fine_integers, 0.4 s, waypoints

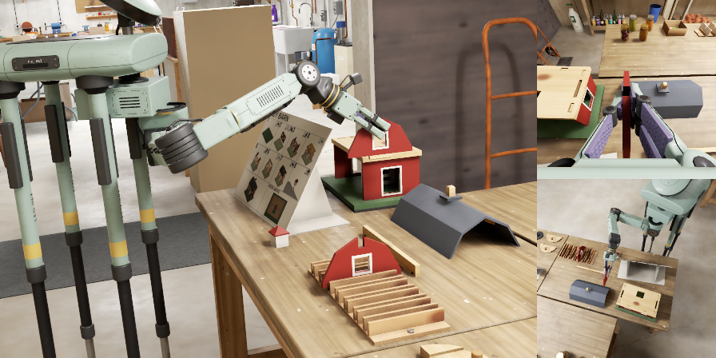R 799 -46 256, 75 26 -60, 33 -94 0, 8. Base. Camera 726 -1805 614, -12 96 -26, 99 11 -7
79902,-4622,25637,-26492,-4562,-13206,847,0,0,0

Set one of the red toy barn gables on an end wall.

82842,9108,26508,-26506,-4340,-13249,19,2,-19,0
